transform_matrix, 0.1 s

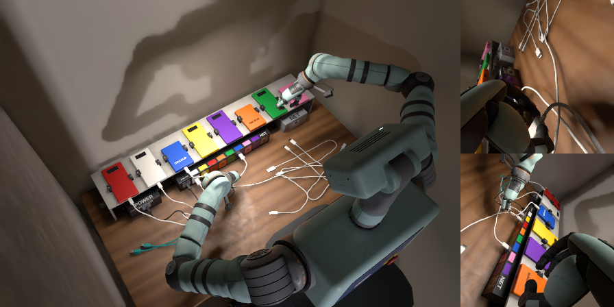R 498 -223 1043, 9 -3 -100, 26 97 0, 10, tips 15 24 90, 14 55 91, 5 37 63. L 441 62 856, 30 6 -95, -18 98 1, 5, tips 14 -27 90, 15 -51 92, 6 -38 53. Base. Camera -86 446 2074, 44 -32 -84, -56 -83 2
right matrix: -0.962 0.258 0.087 0.498 0.257 0.966 -0.026 -0.223 -0.091 -0.003 -0.996 1.043; gripper: 0.010; thumb: 0.015 0.024 0.090; index: 0.014 0.055 0.091; middle: 0.005 0.037 0.063
left matrix: -0.936 -0.185 0.300 0.441 -0.174 0.983 0.062 0.062 -0.306 0.006 -0.952 0.856; gripper: 0.005; thumb: 0.014 -0.027 0.090; index: 0.015 -0.051 0.092; middle: 0.006 -0.038 0.053
base: 0.000 0.000 0.000

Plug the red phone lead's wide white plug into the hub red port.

right matrix: -0.962 0.258 0.087 0.498 0.257 0.966 -0.025 -0.224 -0.091 -0.002 -0.996 1.043; thumb: 0.014 0.024 0.090; index: 0.014 0.056 0.091; middle: 0.005 0.037 0.064
left matrix: -0.951 -0.036 0.308 0.467 -0.035 0.999 0.009 0.044 -0.308 -0.002 -0.951 0.836; gripper: 0.000; thumb: 0.016 -0.039 0.084; index: 0.017 -0.039 0.085
